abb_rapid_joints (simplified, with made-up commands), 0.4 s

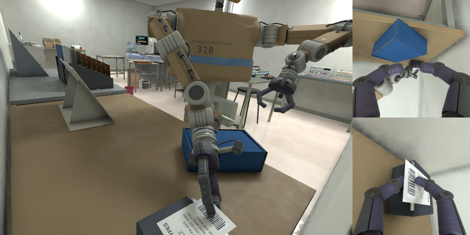R joints 77 -5 -148 36 -17 -35 -171, 709 -195 79, 92 -12 -36, 26 -51 82, 14, tips 0 -16 146, 0 14 147. L joints 102 50 -123 134 -22 -27 19, 376 125 162, 42 -57 -70, 74 67 -10, 26, tips 0 22 130, 0 -21 131. Torso joints 519. Base. Camera 928 -316 352, -91 16 -38, 14 99 8
T_ROB_R: MoveAbsJ [77.3,-5.0,-147.8,36.2,-17.4,-34.8,-171.1], v10, fine, tool0;
T_ROB_R: g_MoveTo 13.7;
T_ROB_R: Set_thumb [0.0,-16.2,145.8];
T_ROB_R: Set_index [0.0,14.1,146.8];
T_ROB_L: MoveAbsJ [102.0,50.1,-122.5,134.2,-21.8,-26.6,18.7], v10, fine, tool0;
T_ROB_L: g_MoveTo 26.0;
T_ROB_L: Set_thumb [0.0,21.7,129.9];
T_ROB_L: Set_index [0.0,-20.9,130.6];
Set_torso [519.2];
Set_base [0.0,0.0,0.0];

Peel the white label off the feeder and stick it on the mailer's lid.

T_ROB_R: MoveAbsJ [78.0,-4.9,-147.6,37.0,-17.9,-35.0,-170.9], v10, fine, tool0;
T_ROB_R: g_MoveTo 0.0;
T_ROB_R: Set_thumb [0.0,-9.8,145.8];
T_ROB_R: Set_index [0.0,4.8,145.9];
T_ROB_L: MoveAbsJ [102.0,50.1,-122.5,134.3,-21.7,-26.8,18.6], v10, fine, tool0;
T_ROB_L: g_MoveTo 26.6;
T_ROB_L: Set_thumb [0.0,21.6,129.9];
T_ROB_L: Set_index [0.0,-21.1,130.7];
